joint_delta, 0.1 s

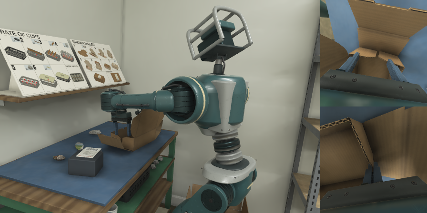R joints 65 15 -63 54 -118 98 22, 559 -151 45, -13 -3 -99, 19 -98 0, 3. L joints 82 21 -90 71 -89 89 151, 518 96 105, -13 -3 -99, 98 18 -13, 80. Torso joints 363. Base. Camera -436 928 518, 63 -75 -19, -76 -65 6

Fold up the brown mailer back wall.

R494496497494496488498501 L497509488530467473532495 T499 B500500500
